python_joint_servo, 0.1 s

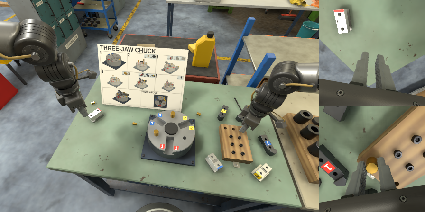R joints 95 49 -122 104 -61 -4 92, 475 -374 54, 0 0 -100, -78 62 0, 21. L joints 108 40 -117 114 -70 6 -76, 480 285 171, 0 0 -100, -85 -52 0, 14. Torso joints 843. Base. Camera 126 0 652, 62 0 -78, -1 -100 0
right.servo_j([1.654, 0.849, -2.138, 1.817, -1.069, -0.061, 1.608])
right.gripper.move(0.021)
left.servo_j([1.886, 0.694, -2.043, 1.997, -1.226, 0.111, -1.329])
left.gripper.move(0.014)
torso.move(0.843)
base.move(0.000, 0.000, 0.000)

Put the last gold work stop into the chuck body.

right.gripper.move(0.000)
